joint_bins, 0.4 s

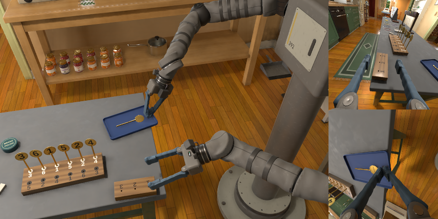R joints 74 28 -90 86 -146 75 -59, 664 -88 838, 43 11 -90, -87 -22 -45, 0. L joints 49 51 -72 105 7 -58 -81, 698 261 913, 94 -2 -34, -3 -100 0, 80. Camera 740 779 1693, -12 -71 -69, -98 18 -2

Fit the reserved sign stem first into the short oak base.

137 120 131 113 139 131 116 1 128 128 128 128 128 128 128 165
